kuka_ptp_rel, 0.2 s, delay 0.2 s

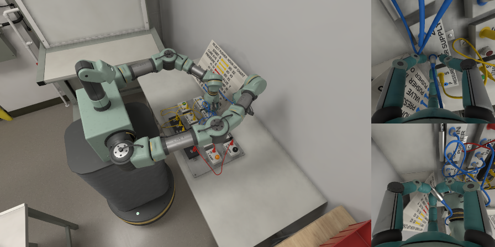R joints 96 15 -84 44 -112 110 32, 658 -99 197, 0 30 -95, -81 56 18, 12, tips 0 -13 131, 14 7 131, -11 6 131. L joints 93 9 -105 66 -110 95 -144, 588 42 59, -1 3 -100, -99 -15 0, 30, tips 0 23 147, 20 -12 147, -20 -12 147. Torso joints 326. Base. Camera 110 -621 1044, 24 52 -82, 91 -42 0

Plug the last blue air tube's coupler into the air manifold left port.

R: PTP_REL {A1 0.00, A2 0.03, A3 0.01, A4 0.06, A5 0.00, A6 -0.01, A7 0.04}
R: GRIP(0.0)
L: PTP_REL {A1 1.37, A2 0.05, A3 0.13, A4 0.38, A5 0.55, A6 1.10, A7 -0.36}
L: GRIP(29.6)
